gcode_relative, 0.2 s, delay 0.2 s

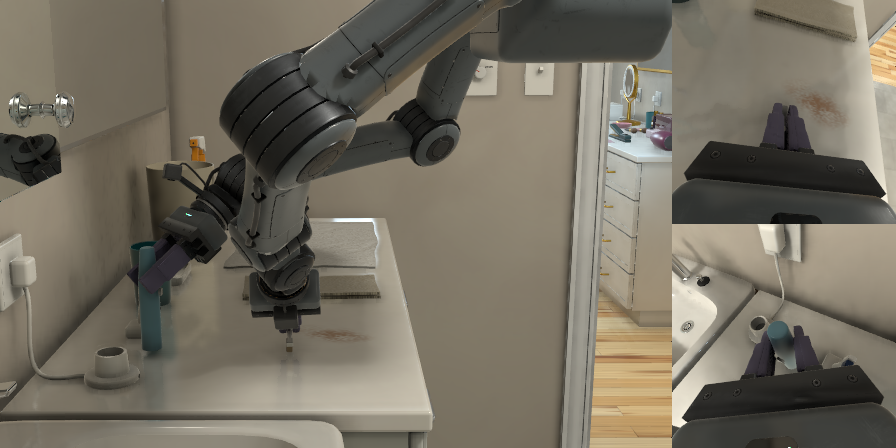R 541 -104 113, 64 50 -58, 62 -78 1, 28. L 339 -137 38, 1 -75 -66, -100 -4 4, 8. Base. Camera 255 1077 446, 1 -98 -21, -100 -1 -1

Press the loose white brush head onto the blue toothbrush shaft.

T1 G91 G1 X-10.9 Y1.9 Z14.7 A-2.9 B-1.6 C-0.2 S0.3
T2 G91 G1 X6.2 Y32.6 Z23.4 A3.4 B5.9 C4.3 S0.3
